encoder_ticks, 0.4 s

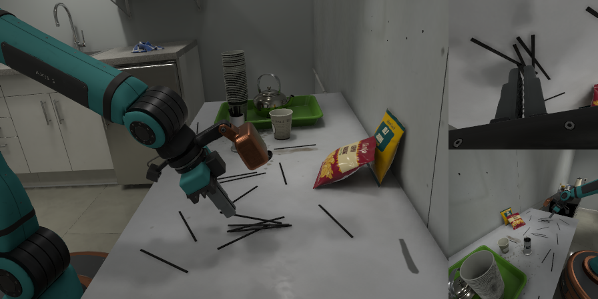R joints -8 -13 131 19 39 -28, 559 117 58, 37 26 -89, -42 90 9, 4. Camera 857 -414 431, -44 81 -38, 89 44 -11
1957,1906,3538,2266,2491,1724,4

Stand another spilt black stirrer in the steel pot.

1904,1925,3443,2167,2674,1918,7
